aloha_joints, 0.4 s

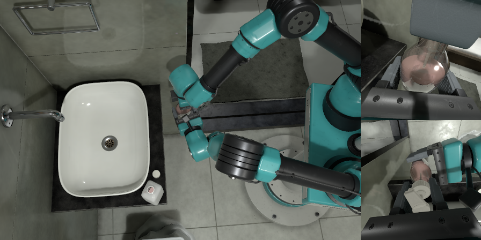R joints -21 49 98 -28 44 -158, 645 -51 884, 0 0 -100, -36 93 0, 33. L joints -8 66 114 -50 -65 -10, 650 -58 794, 48 -87 -13, -87 -49 1, 66. Camera 576 433 2077, 6 -32 -94, -99 -15 -1
[-0.146, 1.143, 1.995, -0.868, -1.133, -0.174, 0.71, -0.363, 0.858, 1.706, -0.484, 0.765, -2.760, 0.35]

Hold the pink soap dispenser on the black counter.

[-0.146, 1.143, 1.995, -0.868, -1.133, -0.174, 0.65, -0.359, 0.866, 1.712, -0.492, 0.750, -2.477, 0.30]
